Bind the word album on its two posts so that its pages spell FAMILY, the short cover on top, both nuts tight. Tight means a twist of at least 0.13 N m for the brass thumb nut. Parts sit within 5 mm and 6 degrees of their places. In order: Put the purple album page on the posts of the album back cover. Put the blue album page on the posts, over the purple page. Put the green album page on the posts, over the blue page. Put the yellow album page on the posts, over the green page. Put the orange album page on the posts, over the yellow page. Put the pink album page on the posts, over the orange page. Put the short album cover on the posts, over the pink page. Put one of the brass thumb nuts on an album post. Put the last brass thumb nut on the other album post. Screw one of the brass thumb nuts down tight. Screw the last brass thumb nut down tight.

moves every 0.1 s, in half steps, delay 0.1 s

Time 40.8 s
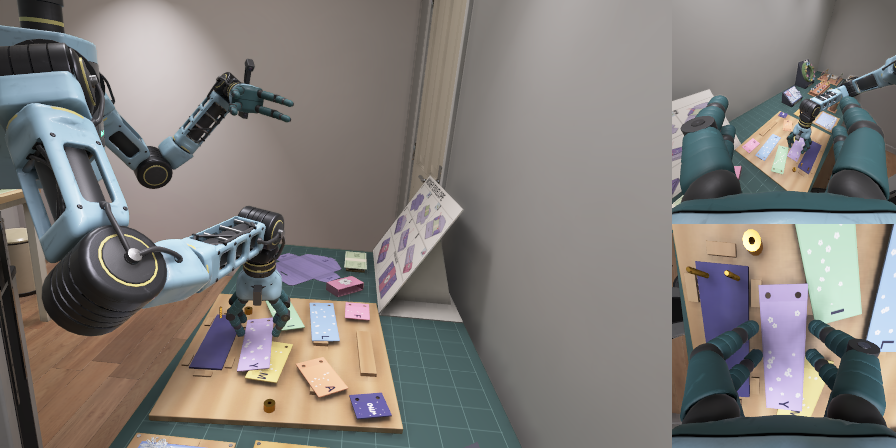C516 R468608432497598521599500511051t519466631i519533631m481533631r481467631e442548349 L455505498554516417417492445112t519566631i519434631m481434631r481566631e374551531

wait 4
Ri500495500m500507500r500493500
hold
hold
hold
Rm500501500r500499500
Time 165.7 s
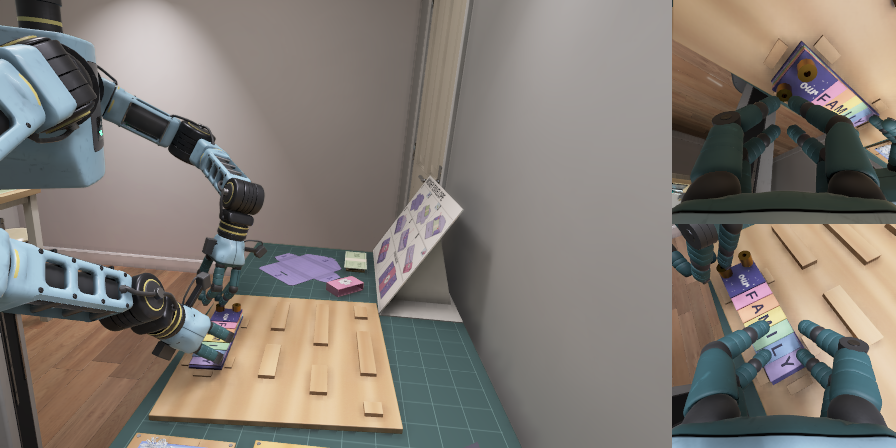C516 R451607413530569566589505455029t519478631i519523631m481522631r481477631e414522320 L442601445478595479569500428007t519512631i519488631m481488631r481512631e409531515

L511500494498352502500
L515500499498352500500
L516500501500352500500
L514500503500352500500
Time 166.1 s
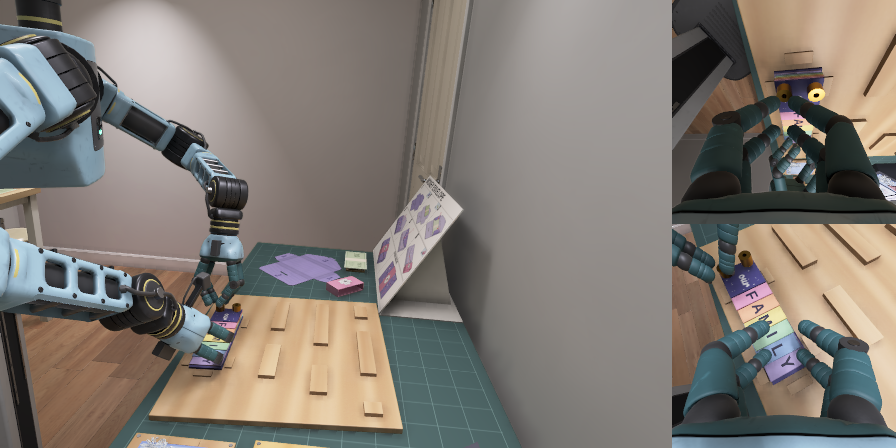C516 R451607413530569566589505455029t519478631i519523631m481522631r481477631e414522320 L444601444501595470600500502007t519512631i519488631m481488631r481512631e402536522

Rr500502501 L513500505500352500500
L512498509498352500500
L512498513498352498500
L509500514498352498500
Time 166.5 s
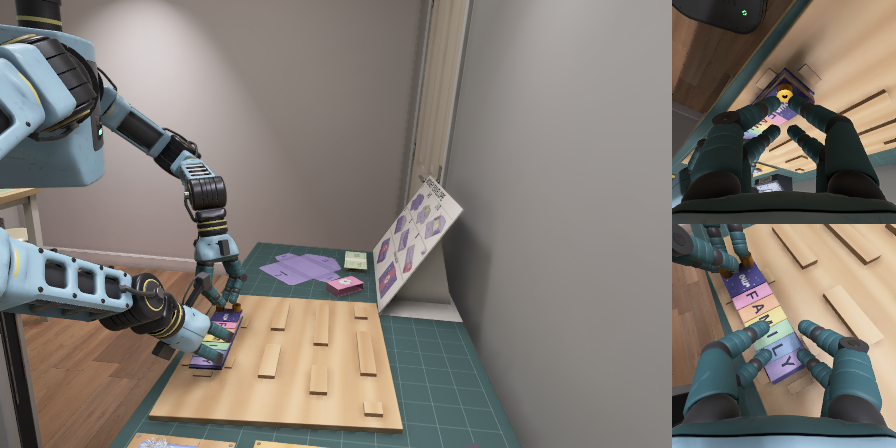C516 R450607413529569566589505455029t519478631i519523631m481523631r481478631e414522320 L447601446523595480566500575007t519512631i519488631m481488631r481512631e396542522

Rr500501500 L505500513500358498500
L501504513500384500500
L500506510500416500500
L499512506500452500500
